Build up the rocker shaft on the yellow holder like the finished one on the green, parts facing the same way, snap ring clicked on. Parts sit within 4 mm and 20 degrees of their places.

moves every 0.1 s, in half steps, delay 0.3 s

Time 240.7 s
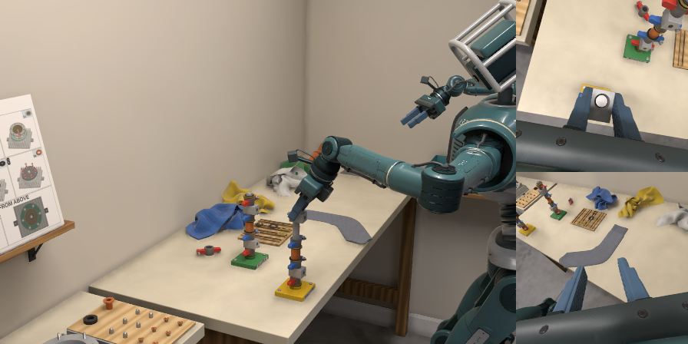C517 R625620778421558480476500597043e742590774 L521648625455587523545500589027e592604554

L500516500
L500504500500500500500
hold
hold
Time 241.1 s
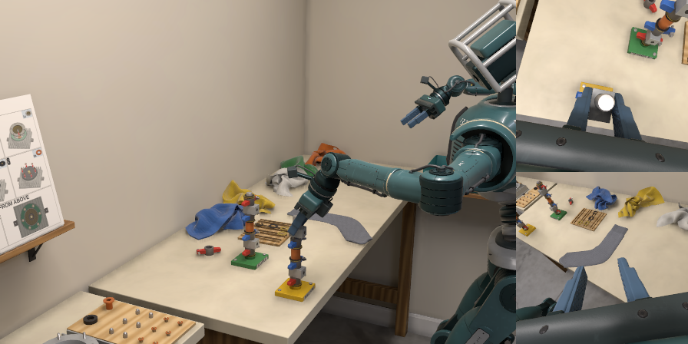C517 R625620778421558480476500597043e742590774 L521657625455587522544500590036e592605555

hold
L509484495
L518464491
L529444486
L534432482
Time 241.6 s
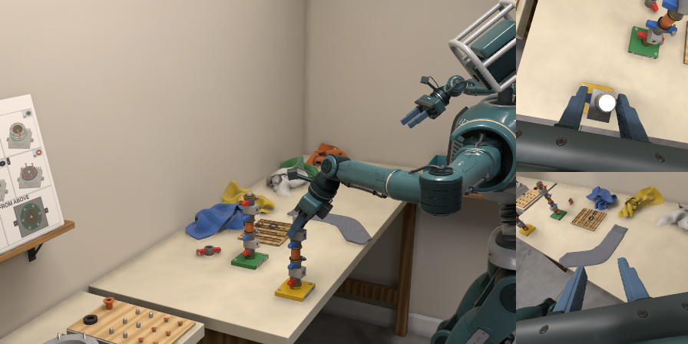C517 R625620778421558480476500597043e742590774 L521657625456587522544500590039e593605554

L531424483
L521418488500500500503
L511416495
L504420499
